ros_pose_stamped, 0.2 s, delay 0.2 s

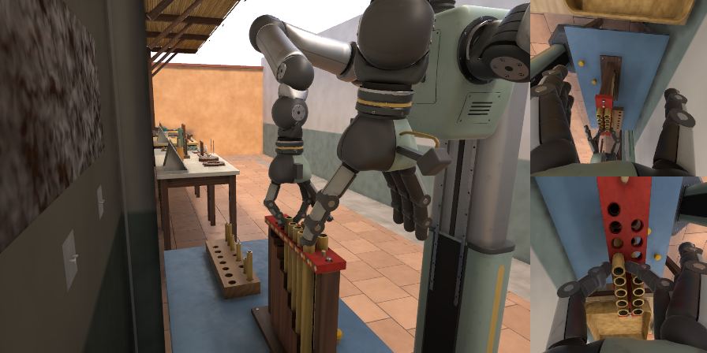R 447 33 323, -1 0 -100, -100 1 1, 14, tips 0 -17 145, 23 84 143, 0 15 146, -23 88 141. L 476 356 415, -1 -17 -99, 100 -1 -1, 126, tips 0 76 145, 23 -74 147, 0 -74 147, -23 -74 147. Base. Camera 728 721 567, -30 -93 -20, -95 31 0
right_pose: {position: {x: 0.4470, y: 0.0326, z: 0.3227}, orientation: {x: 0.704, y: -0.710, z: -0.004, w: 0.002}}
right_gripper: {position: 0.0142}
right_thumb: {thumb_x: 0.0000, thumb_y: -0.0170, thumb_z: 0.1449}
right_index: {index_x: 0.0230, index_y: 0.0837, index_z: 0.1426}
right_middle: {middle_x: 0.0000, middle_y: 0.0149, middle_z: 0.1461}
right_ring: {ring_x: -0.0230, ring_y: 0.0878, ring_z: 0.1406}
left_pose: {position: {x: 0.4757, y: 0.3558, z: 0.4153}, orientation: {x: 0.707, y: 0.703, z: -0.064, w: 0.055}}
left_gripper: {position: 0.1261}
left_thumb: {thumb_x: 0.0000, thumb_y: 0.0757, thumb_z: 0.1449}
left_index: {index_x: 0.0230, index_y: -0.0741, index_z: 0.1465}
left_middle: {middle_x: 0.0000, middle_y: -0.0741, middle_z: 0.1465}
left_ring: {ring_x: -0.0230, ring_y: -0.0741, ring_z: 0.1465}
base: {forward: 0.0000, left: 0.0000, turn_left: 0.000}

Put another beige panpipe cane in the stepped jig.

right_pose: {position: {x: 0.4466, y: 0.0328, z: 0.3141}, orientation: {x: 0.704, y: -0.710, z: -0.004, w: 0.001}}
right_gripper: {position: 0.0000}
right_thumb: {thumb_x: 0.0000, thumb_y: -0.0125, thumb_z: 0.1435}
right_index: {index_x: 0.0230, index_y: 0.0834, index_z: 0.1428}
right_middle: {middle_x: 0.0000, middle_y: 0.0094, middle_z: 0.1444}
right_ring: {ring_x: -0.0230, ring_y: 0.0875, ring_z: 0.1408}
left_pose: {position: {x: 0.4755, y: 0.3558, z: 0.4155}, orientation: {x: 0.707, y: 0.703, z: -0.064, w: 0.055}}
base: {forward: 0.0000, left: -0.0001, turn_left: 0.000}
